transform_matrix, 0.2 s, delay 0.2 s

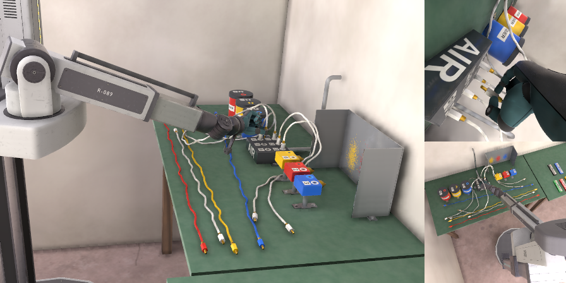R 702 461 904, 96 24 -17, -24 97 0, 0, tips 18 37 105, 19 57 104, 7 32 70, -8 29 65, -17 31 57. Base. Camera 678 -1195 1518, -10 92 -38, 99 13 5
matrix: -0.169 -0.239 0.956 0.702 -0.041 0.971 0.235 0.461 -0.985 0.000 -0.174 0.904; gripper: 0.000; thumb: 0.018 0.037 0.105; index: 0.019 0.057 0.104; middle: 0.007 0.032 0.070; ring: -0.008 0.029 0.065; little: -0.017 0.031 0.057
base: 0.000 0.000 0.000

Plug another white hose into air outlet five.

matrix: -0.170 -0.239 0.956 0.702 -0.041 0.971 0.235 0.459 -0.985 0.001 -0.174 0.883; thumb: 0.020 0.055 0.091; index: 0.022 0.044 0.095; ring: -0.008 0.029 0.063; little: -0.016 0.031 0.058
